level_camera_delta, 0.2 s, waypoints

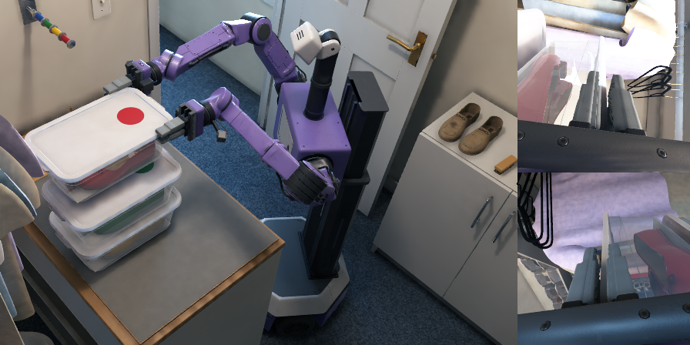R -299 1002 1219, -70 -1 -72, -1 100 -1, 13. L -140 1002 1068, -71 -1 -70, 1 -100 1, 13. Base. Camera 2204, 8 72 69, 99 -11 0

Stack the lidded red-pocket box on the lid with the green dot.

R525517476499501501487 L523519473499498500487 B500500499
